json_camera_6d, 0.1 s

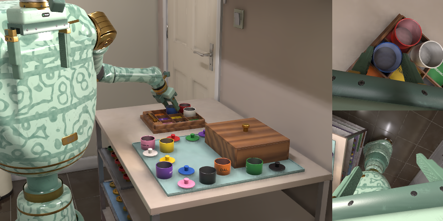R -252 -89 871, 0 95 32, -57 26 -78, 110. L 27 -17 1988, 40 64 66, 75 19 -64, 55. Base. Camera 670, -1 -95 -32
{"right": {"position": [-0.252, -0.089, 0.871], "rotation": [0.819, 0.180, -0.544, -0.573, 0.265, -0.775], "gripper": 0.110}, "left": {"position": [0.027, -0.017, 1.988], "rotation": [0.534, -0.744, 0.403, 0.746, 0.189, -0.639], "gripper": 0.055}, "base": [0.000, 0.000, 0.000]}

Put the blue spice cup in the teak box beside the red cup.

{"right": {"position": [-0.252, -0.089, 0.871], "rotation": [0.819, 0.180, -0.544, -0.573, 0.265, -0.775], "gripper": 0.110}, "left": {"position": [0.027, -0.017, 1.988], "rotation": [0.534, -0.743, 0.403, 0.746, 0.189, -0.639], "gripper": 0.066}, "base": [0.000, 0.000, 0.000]}
